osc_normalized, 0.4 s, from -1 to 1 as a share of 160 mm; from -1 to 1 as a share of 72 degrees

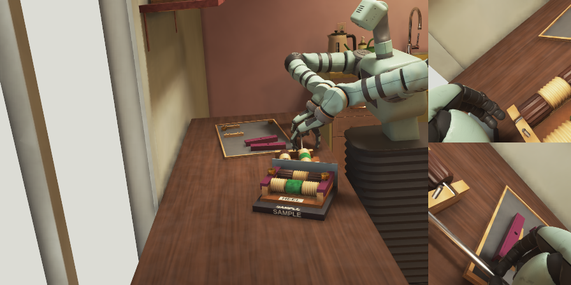R 396 90 56, 0 1 -100, 100 -6 0, 0, tips 15 32 90, 16 46 91, 6 38 53. L 412 381 121, -1 -20 -98, -100 6 0, 53, tips 13 -6 105, 18 -72 105, 3 -72 105. Base. Camera 598 1818 625, 8 -95 -31, -100 -6 -8

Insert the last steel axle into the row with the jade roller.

[0.001, 0.010, -0.115, 0.082, -0.004, 0.018, 0.99, 0.000, 0.000, 0.000, 0.000, 0.000, 0.000, 0.000, 0.000, 0.000, -0.018, -0.223, -0.142, 0.107, -0.102, 0.014, -0.30, 0.000, 0.000, 0.000, 0.000, 0.000, 0.000, 0.000, 0.000, 0.000, 0.000, 0.000, 0.000]
